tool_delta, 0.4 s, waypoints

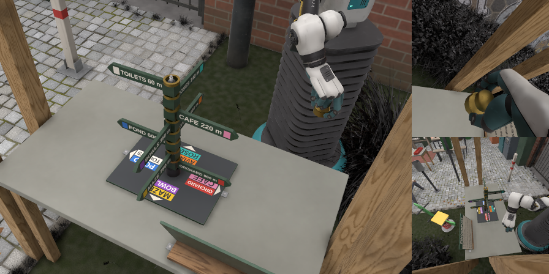R 361 749 819, 0 100 0, 63 0 -78, 35, tips 15 21 124, 24 71 125, 6 70 125, -10 43 56, -22 42 51. Base. Camera 1187, 3 73 68, 100 -4 0

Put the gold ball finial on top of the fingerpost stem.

R499500403499500500485t502521495i498489497m500490497r500499500l500500500 B500500500
